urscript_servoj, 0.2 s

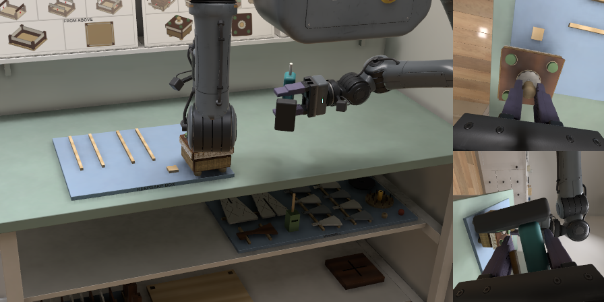R joints -10 33 -25 103 -56 21 84, 277 -26 979, 4 99 -10, -17 10 98, 52. L joints -13 3 -17 116 -2 -102 -70, 335 147 909, 0 0 -100, 100 0 0, 22. Torso joints 645. Base. Camera -1166 676 1630, 83 -33 -44, -35 -94 4
servoj([-0.1788, 0.5753, -0.4285, 1.7995, -0.9837, 0.3684, 1.4706]) # right
rq_move(115) # right
servoj([-0.2288, 0.0586, -0.2960, 2.0218, -0.0429, -1.7825, -1.2231]) # left
rq_move(194) # left
set_torso([0.645])
set_base([0.000, 0.000, 0.0000])

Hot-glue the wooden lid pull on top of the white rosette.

servoj([-0.1792, 0.5756, -0.4280, 1.8008, -0.9837, 0.3680, 1.4719]) # right
rq_move(119) # right
servoj([-0.2327, 0.0613, -0.2961, 1.9974, -0.0442, -1.7523, -1.2208]) # left
rq_move(255) # left
set_base([0.000, 0.000, 0.0001])
